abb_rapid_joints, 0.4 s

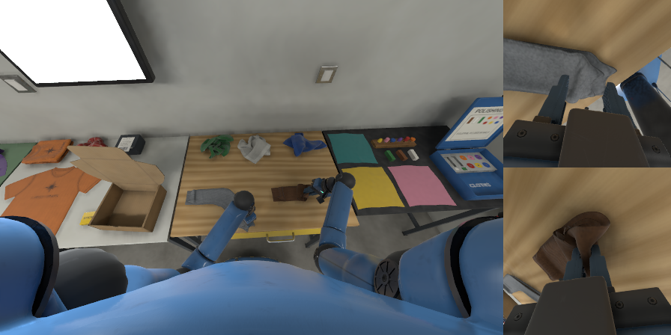R joints 25 7 89 28 -95 4, 489 -294 836, 21 41 -89, -40 -79 -46, 13. L joints -35 -5 108 0 -103 -16, 343 28 841, 0 0 -100, -78 -63 0, 50. Torso joints 728. Base. Head 0 56. Camera 101 0 1642, 56 0 -83, 0 -100 0
T_ROB_R: MoveAbsJ [25.2,7.0,89.2,27.6,-94.9,4.0], vmax, fine, tool0;
T_ROB_R: g_MoveTo 12.8;
T_ROB_L: MoveAbsJ [-35.5,-4.8,108.0,0.1,-103.5,-15.7], vmax, fine, tool0;
T_ROB_L: g_MoveTo 50.2;
Set_torso [727.9];
Set_base [0.0,0.0,0.0];
Set_head [0.0,56.0];

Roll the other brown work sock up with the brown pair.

T_ROB_R: MoveAbsJ [24.7,7.1,89.6,26.8,-95.1,4.4], vmax, fine, tool0;
T_ROB_R: g_MoveTo 5.3;
Set_base [0.0,0.1,0.0];
